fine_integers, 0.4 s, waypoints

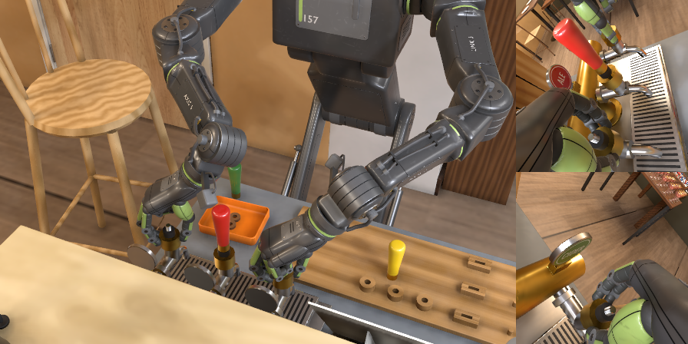R 629 -108 153, 0 0 -100, 41 -91 0, 30, tips 14 24 124, 24 68 125, 6 70 125, -10 43 56, -22 42 51. L 625 111 153, -1 -1 -100, -42 91 0, 29, tips 16 -25 124, 24 -68 125, 6 -70 125, -10 -43 56, -22 -42 51. Base. Camera 1284 384 985, -69 -33 -65, -42 91 -2
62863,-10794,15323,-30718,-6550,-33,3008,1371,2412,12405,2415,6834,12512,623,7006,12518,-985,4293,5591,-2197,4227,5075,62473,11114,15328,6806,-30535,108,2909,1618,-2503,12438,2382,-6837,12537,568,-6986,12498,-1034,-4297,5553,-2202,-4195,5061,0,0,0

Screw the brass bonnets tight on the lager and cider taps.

62824,-10800,15316,-29603,-10537,2,3906,1378,1930,12402,2430,7327,12537,625,7453,12539,-998,4225,5616,-2163,4235,5083,62676,11125,15290,10708,-29461,108,3862,1643,-1914,12476,2405,-7397,12551,575,-7544,12523,-1010,-4241,5569,-2144,-4144,5095,0,9,-3
